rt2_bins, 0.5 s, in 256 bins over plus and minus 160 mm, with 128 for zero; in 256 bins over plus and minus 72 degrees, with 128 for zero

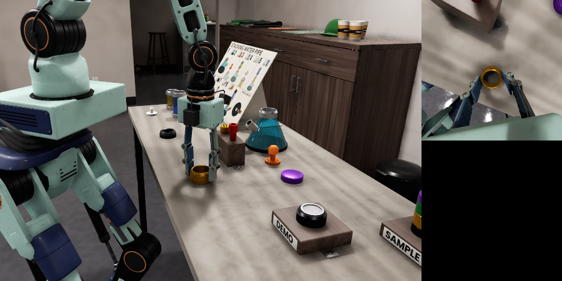R 373 73 810, 0 0 -100, 99 -14 0, 54. Base. Camera 702 -670 1192, -35 87 -35, 92 38 1

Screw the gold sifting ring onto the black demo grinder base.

0 146 121 144 128 128 150 174 128 128 128
